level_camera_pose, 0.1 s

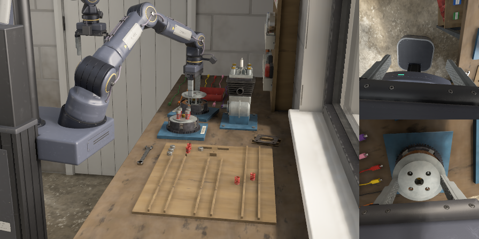R 64 562 2102, 0 100 0, -34 0 -94, 83. L -347 377 1996, 0 100 0, 94 0 -33, 110. Base. Camera 668, 0 31 95, 100 0 0
R516641776500600500466500406083 L413594749500600500594500467110 B500500500

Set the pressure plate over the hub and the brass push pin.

R516642775500600500466500406073
